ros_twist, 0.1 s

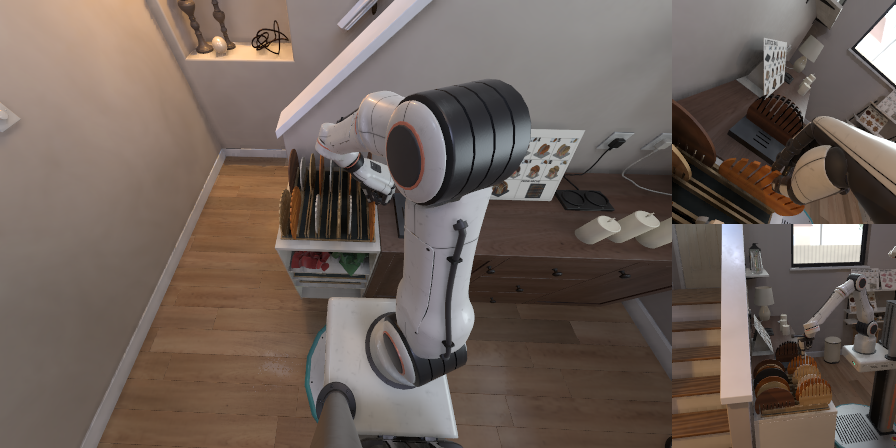R 534 35 181, -1 -4 -100, 0 -100 4, 2, tips 21 54 178, 34 78 179, 9 78 179, -14 57 94, -30 55 85. Base. Camera 11 159 811, 54 2 -84, 3 -100 0

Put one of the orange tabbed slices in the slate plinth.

twist: {linear: {x: -0.001, y: -0.001, z: 0.109}, angular: {x: 0.00, y: 0.00, z: 0.00}}
gripper: {position: 0.000}
thumb: {thumb_x: 0.010, thumb_y: 0.057, thumb_z: -0.016}
index: {index_x: -0.008, index_y: -0.024, index_z: -0.008}
middle: {middle_x: 0.001, middle_y: -0.029, middle_z: -0.006}
ring: {ring_x: 0.000, ring_y: 0.010, ring_z: -0.018}
little: {little_x: 0.005, little_y: 0.003, little_z: -0.014}
cmd_vel: {linear: {x: 0.000, y: 0.000}, angular: {z: 0.00}}
